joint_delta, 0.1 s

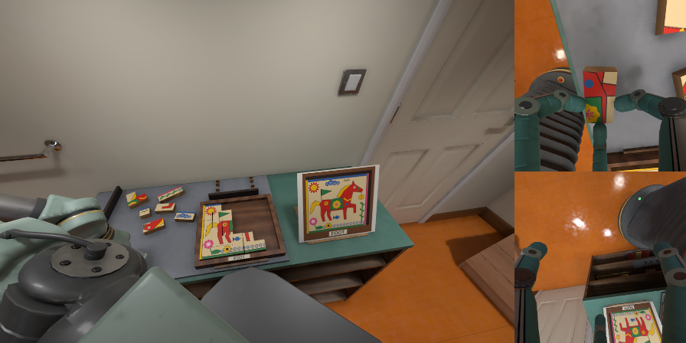R joints 115 85 -84 135 -120 142 90, 266 -383 1098, 0 0 -100, 0 100 0, 142, tips 0 -82 147, 71 41 147, -71 41 147. L joints 46 118 -104 136 -134 47 79, 87 491 835, 0 0 -100, 49 87 0, 37, tips 0 27 133, 24 -14 133, -21 -12 132. Torso joints 377. Base. Camera 92 43 1418, 63 39 -67, 52 -85 0

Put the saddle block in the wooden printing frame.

R500499500499500500500500 L435443631517505566327485t500493496i494508496m501501500 B500500500
